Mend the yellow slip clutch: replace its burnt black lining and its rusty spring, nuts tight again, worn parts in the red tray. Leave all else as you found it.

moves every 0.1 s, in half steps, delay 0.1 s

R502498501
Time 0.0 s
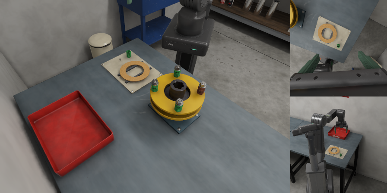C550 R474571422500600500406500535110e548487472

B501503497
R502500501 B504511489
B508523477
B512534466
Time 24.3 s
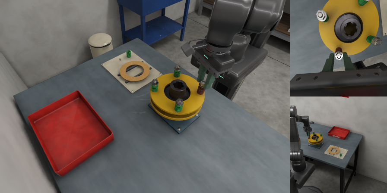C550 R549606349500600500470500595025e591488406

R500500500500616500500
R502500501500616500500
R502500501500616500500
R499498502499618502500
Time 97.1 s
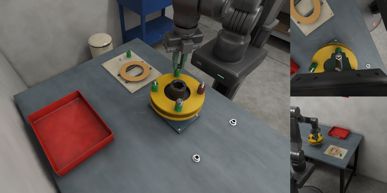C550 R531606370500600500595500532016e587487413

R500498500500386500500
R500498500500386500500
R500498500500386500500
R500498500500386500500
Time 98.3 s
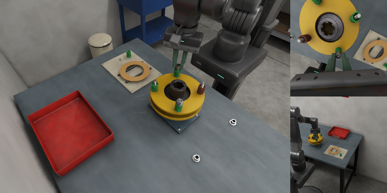C550 R531606370500600500401500515016e587487413

R501498498500386500500
R501498498500386500500
R501498498500386500500
R501498498500386500500
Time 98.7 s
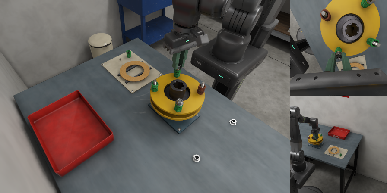C550 R531606370500600500424500436016e587487413

R501498498500386500500
R500498500500386500500
R500498500500394500500
R502496501500434500500
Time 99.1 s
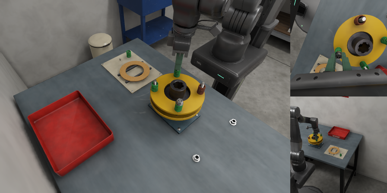C550 R531605370500600500497500400016e587487413

R502492501500476500500
hold
hold
hold
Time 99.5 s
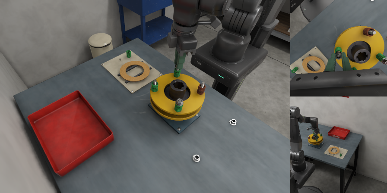C550 R531604370500600500517500402016e588487414

hold
hold
hold
R501500503
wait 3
R502480501500504500500
R506464496500514500500
R527462480500538500500
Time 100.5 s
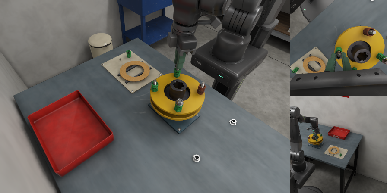C550 R531603370500600500516500401016e588487415

R548472459500562500500
R569486442500580500500
R581500432500592500500
R585516427498600499500
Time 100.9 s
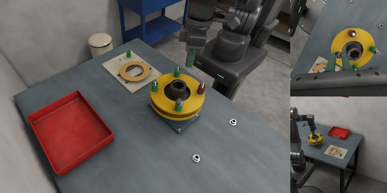C550 R543597360500600500466500406016e594486416

R586530426498604499500
R584544429498606499500
R578556433498606499500
R570572440498604499500
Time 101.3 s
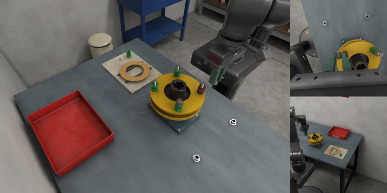C550 R559603346499600500415499448016e595487409

R562584448498604499500
R551596458498606499500
R540604468498604499500
R525606481498598499500
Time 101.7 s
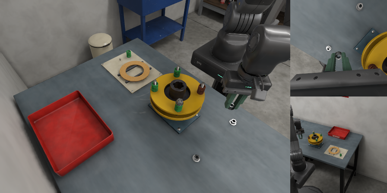C550 R572621335499600500403499523016e597493391

R511600490498590499500
R504574497498558499500
R502546501500524500500
R501524503
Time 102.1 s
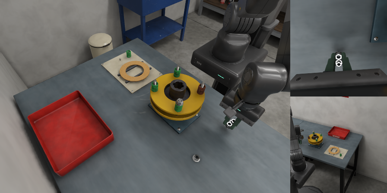C550 R576642331500600500435500576016e597503371

R498514504500500500515
R498506504
hold
R499500502
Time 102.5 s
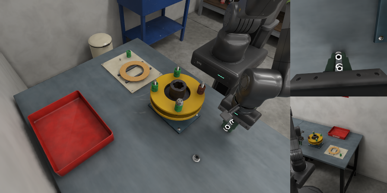C550 R576645331500600500435499576016e596505370

hold
hold
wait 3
R498498504
hold
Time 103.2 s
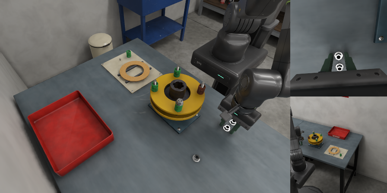C550 R576645331499600501435499576031e596505370

hold
hold
R499476502498506499500
R496452503498518499500
R481426502500548500500
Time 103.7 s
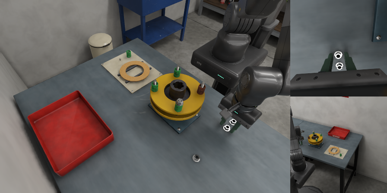C550 R575642331500600500438500578031e596504371

R462412502500578500500
R442410501500594500500
R430416503500598500500
R422422501500600500500
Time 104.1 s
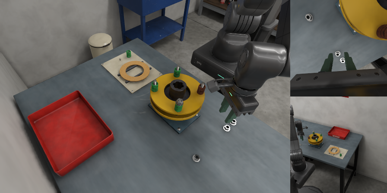C550 R564622331500600500501500600031e593495387

R418424501500600500500
R412430503500598500500
R411436502502598501500
R409444501502598501500
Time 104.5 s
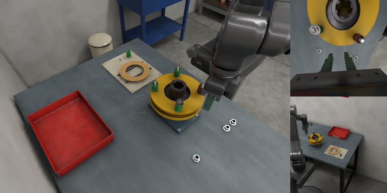C550 R548608332501600500561500579031e589493393

R409456501500592500500
R423486504499576502500
R445514503501558503500
R473530501502532501500
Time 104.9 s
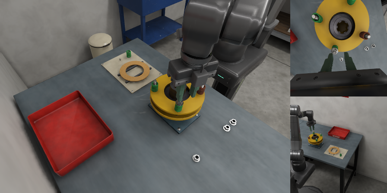C550 R529603332500600500597499523031e580495391

R491532500500510500477
R501520503
hold
hold
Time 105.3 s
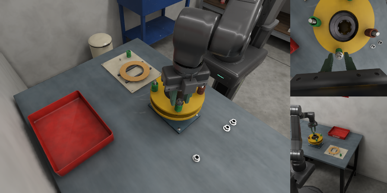C550 R528607332501600501598499519031e578496389

hold
hold
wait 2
R500498500499452502500
R500498500499404502500
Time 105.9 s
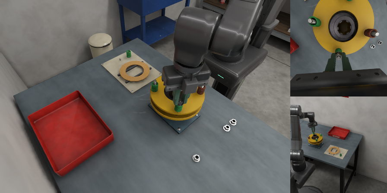C550 R528607332501600501597499523016e578496389

R500498500498382499500
R500498500498380499500
R499498502500382500500
R499498502500382500500
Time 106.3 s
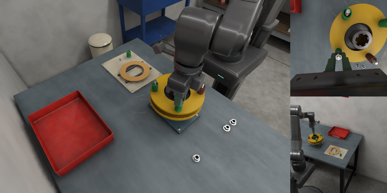C550 R528607332500600500537500593016e578496389

R501498503500382500500
R501498503500384500500
R501498503500384500500
R501498503500384500500
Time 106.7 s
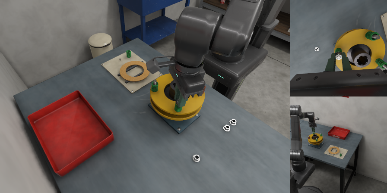C550 R528607332500600500463500593016e579496389

R501498503500382500500
R501498503500382500500
R501498503500384500500
R499498502500384500500
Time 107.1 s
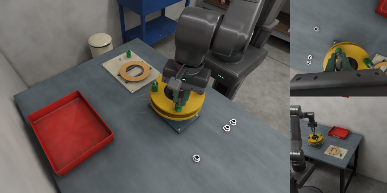C550 R528607332500600500402500520016e579496389

R499498502500382500500
R499498502500382500500
R499498502500384500500
R499498502500384500500
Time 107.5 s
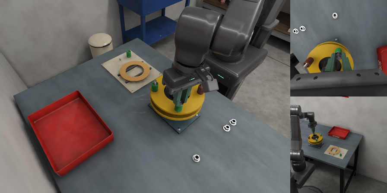C550 R528607332500600500415500447016e579496389

R499498502500384500500
R499498502500382500500
R499498502500382500500
R499498502500384500500
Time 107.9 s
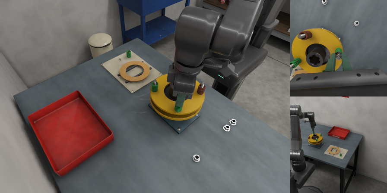C550 R528607332500600500487500401016e579496389

R499498502500384500500
R499498502500390500510
R499498502498430499509
hold
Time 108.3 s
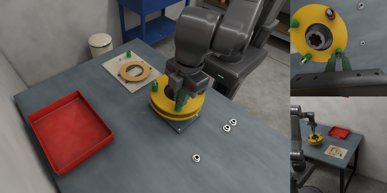C550 R528607332500600500564500424016e579496389

hold
hold
hold
R501498503500508500500
R501498503500548500500
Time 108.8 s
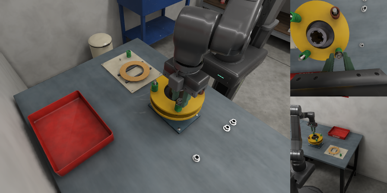C550 R528607332501600500565499424025e578496389

R502500501500592500500
R502500501500612500500
R501498503502616501500
R501498503502616501500
